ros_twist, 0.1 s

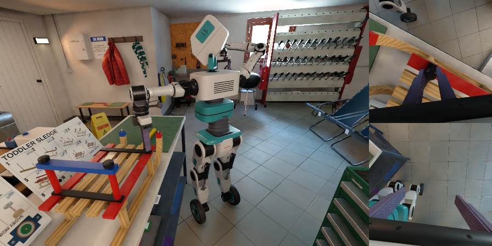R 321 -300 367, 0 0 -100, 0 -100 0, 128. L -243 603 185, 0 0 -100, -100 -1 0, 29. Base. Camera -947 746 602, 82 -41 -40, -46 -89 -4

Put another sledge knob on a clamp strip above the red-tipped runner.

right_twist: {linear: {x: 0.000, y: 0.000, z: 0.000}, angular: {x: 0.00, y: 0.00, z: 0.00}}
right_gripper: {position: 0.128}
left_twist: {linear: {x: 0.000, y: 0.000, z: -0.021}, angular: {x: 0.00, y: 0.00, z: 0.00}}
left_gripper: {position: 0.000}
cmd_vel: {linear: {x: 0.000, y: 0.000}, angular: {z: 0.00}}
